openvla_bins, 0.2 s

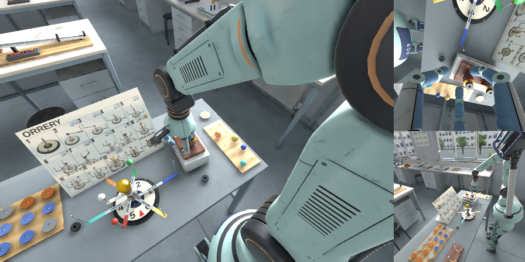R -50 43 560, -2 62 79, -33 -75 58, 48, tips 0 -32 147, 28 16 147, -28 16 147. Base. Camera 1540, 0 -63 -78

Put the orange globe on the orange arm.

154 107 152 128 132 130 86 128 128 128 128 128 128 128 128 128 128 128 128
